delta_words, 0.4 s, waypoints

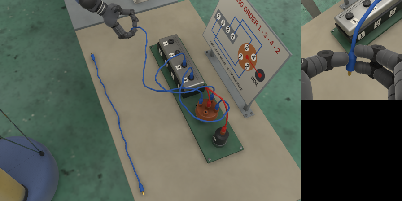R -82 1100 1066, 77 63 -6, -29 26 -92, 7, tips 0 -16 157, 15 13 159, -15 14 159. Base. Camera 1251, -1 85 52, 100 1 0

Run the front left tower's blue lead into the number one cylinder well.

R right 81 up 17 near 16 tipnear 8 ccw 14 tipright 23 close 7t500514492i500487493m500486493 B500500500
